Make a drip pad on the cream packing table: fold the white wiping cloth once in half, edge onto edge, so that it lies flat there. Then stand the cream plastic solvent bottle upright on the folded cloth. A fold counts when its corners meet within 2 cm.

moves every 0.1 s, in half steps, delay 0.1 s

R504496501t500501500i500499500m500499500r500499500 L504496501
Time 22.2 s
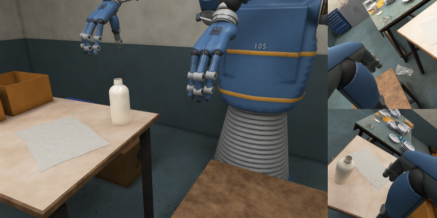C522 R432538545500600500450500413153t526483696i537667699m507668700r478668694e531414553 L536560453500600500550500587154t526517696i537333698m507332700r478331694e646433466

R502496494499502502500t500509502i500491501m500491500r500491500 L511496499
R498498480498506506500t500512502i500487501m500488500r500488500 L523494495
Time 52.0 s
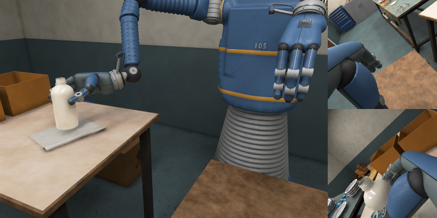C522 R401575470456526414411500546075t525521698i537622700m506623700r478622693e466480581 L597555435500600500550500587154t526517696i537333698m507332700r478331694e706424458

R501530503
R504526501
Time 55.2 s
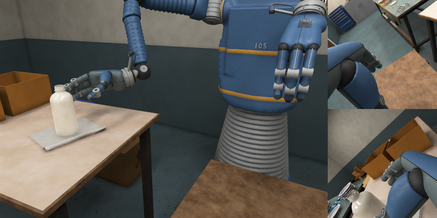C522 R411576492454527415412500548121t527501698i537648700m507648699r478648694e463478592 L597555435500600500550500587154t526517696i537333698m507332700r478331694e706424458

R538458565
R529468547
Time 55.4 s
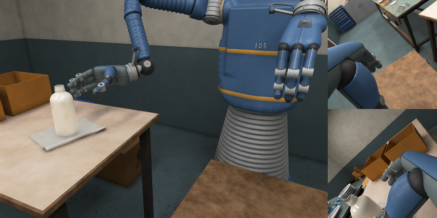C522 R415572498454527415412500548121t527501698i537648700m507648699r478648694e463476600 L597555435500600500550500587154t526517696i537333698m507332700r478331694e706424458

R518480529
R510488516
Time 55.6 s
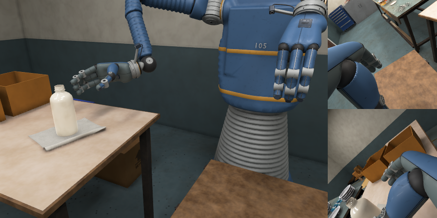C522 R417570502454527415412500547121t527501698i537648700m507648699r478648694e462474605 L597555435500600500550500587154t526517696i537333698m507332700r478331694e706424458

hold
hold
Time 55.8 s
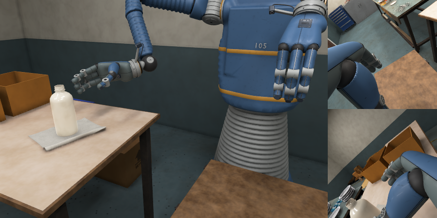C522 R418570503454527415412500547121t527501698i537648700m507648699r478648694e462474607 L597555435500600500550500587154t526517696i537333698m507332700r478331694e706424458

hold
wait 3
R504494499
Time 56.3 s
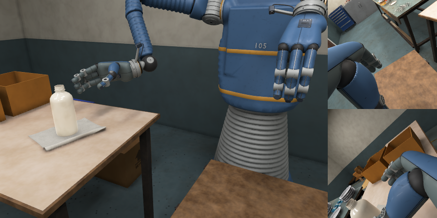C522 R418569503454526415412500547121t527501698i537648700m507648699r478648694e462474607 L597555435500600500550500587154t526517696i537333698m507332700r478331694e706424458

hold
hold
hold
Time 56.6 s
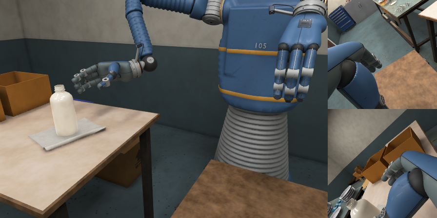C522 R418569503454526415412500547121t527501698i537648700m507648699r478648694e462474607 L597555435500600500550500587154t526517696i537333698m507332700r478331694e706424458

hold
hold
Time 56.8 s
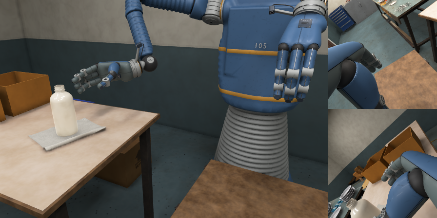C522 R418569503454526415412500547121t527501698i537648700m507648699r478648694e462474607 L597555435500600500550500587154t526517696i537333698m507332700r478331694e706424458

hold
hold
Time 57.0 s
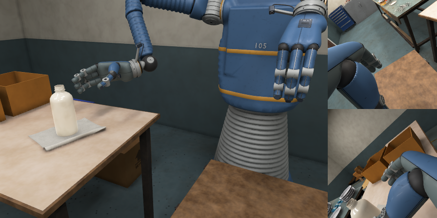C522 R418569503454526415412500547121t527501698i537648700m507648699r478648694e462474607 L597555435500600500550500587154t526517696i537333698m507332700r478331694e706424458

hold
hold
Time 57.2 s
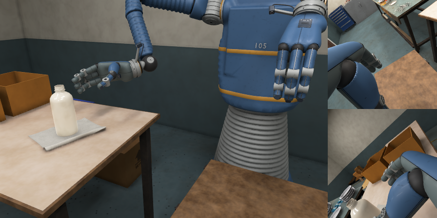C522 R418569503454526415412500547121t527501698i537648700m507648699r478648694e462474607 L597555435500600500550500587154t526517696i537333698m507332700r478331694e706424458

hold
hold
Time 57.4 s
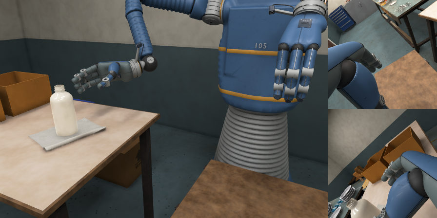C522 R418569503454526415412500547121t527501698i537648700m507648699r478648694e462474607 L597555435500600500550500587154t526517696i537333698m507332700r478331694e706424458

done
